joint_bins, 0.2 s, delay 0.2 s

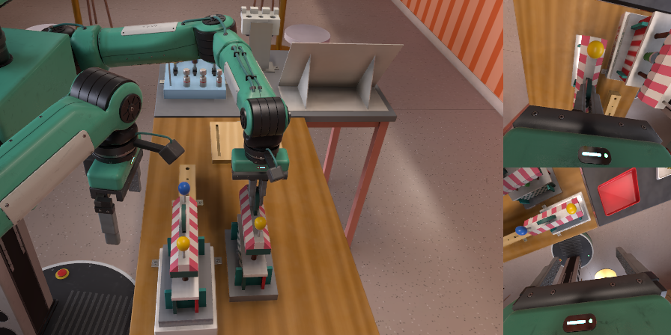R joints 132 62 -100 127 -58 101 -114, 392 -275 357, 0 0 -100, 0 -100 0, 110. L joints 100 6 -92 78 100 -90 -9, 604 -78 225, 0 -1 -100, -99 -17 0, 6. Torso joints 594. Base. Camera 604 -783 890, -2 77 -63, 99 8 7

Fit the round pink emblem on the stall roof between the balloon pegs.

128 128 128 128 128 128 128 255 126 127 127 127 127 129 128 1 128 128 128 128
